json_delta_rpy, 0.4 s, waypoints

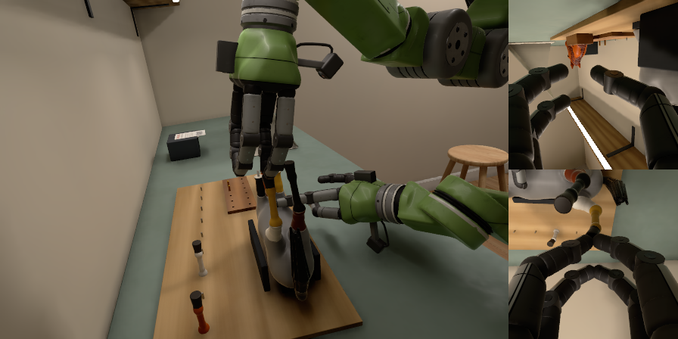R 643 -65 225, 23 3 -97, 7 100 5, 0, tips 18 -7 147, 18 7 147, -18 5 146, -18 -5 146. L 490 -208 79, 35 -91 -22, 94 34 7, 21, tips 18 4 145, 18 -33 147, -18 -33 146, -18 108 123. Base. Camera 733 260 359, -24 -89 -38, -94 31 -12

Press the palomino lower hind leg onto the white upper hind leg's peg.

{"right": {"position": {"x": -1.8, "y": -0.3, "z": -3.5}, "rotation": {"roll": -0.2, "pitch": 0.8, "yaw": 0.0}, "grip": 0.14, "thumb": {"thumb_x": 1.0, "thumb_y": -17.1, "thumb_z": 0.0}, "index": {"index_x": 0.0, "index_y": 15.9, "index_z": -1.0}, "middle": {"middle_x": 0.0, "middle_y": 18.0, "middle_z": 0.9}, "ring": {"ring_x": 0.0, "ring_y": -19.1, "ring_z": 1.0}}, "left": {"position": {"x": 0.0, "y": 1.2, "z": -13.1}, "rotation": {"roll": -1.0, "pitch": 4.1, "yaw": 0.5}, "thumb": {"thumb_x": 0.0, "thumb_y": 0.5, "thumb_z": 0.2}, "index": {"index_x": 0.0, "index_y": -0.1, "index_z": -0.1}, "middle": {"middle_x": 0.0, "middle_y": -0.3, "middle_z": 0.2}, "ring": {"ring_x": 0.0, "ring_y": -2.2, "ring_z": 2.3}}, "base": {"forward": 0.1, "left": -0.1, "turn_left": 0.0}}
